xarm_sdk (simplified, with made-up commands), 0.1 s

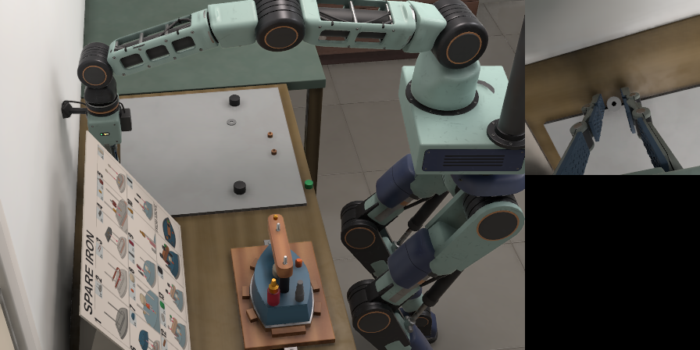R 715 90 803, 0 0 -100, 12 -99 0, 29. Base. Camera 420 1418 1988, -1 -75 -66, -100 1 1
arm.set_servo_cartesian([715.3, 90.4, 802.9, 180.0, 0.2, 7.1])
arm.set_gripper_position(179)
base.move(0.0, 0.0, 0.0)

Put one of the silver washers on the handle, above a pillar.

arm.set_servo_cartesian([715.3, 90.3, 803.0, 180.0, 0.2, 7.1])
arm.set_gripper_position(111)
base.move(-0.1, 0.0, 0.0)
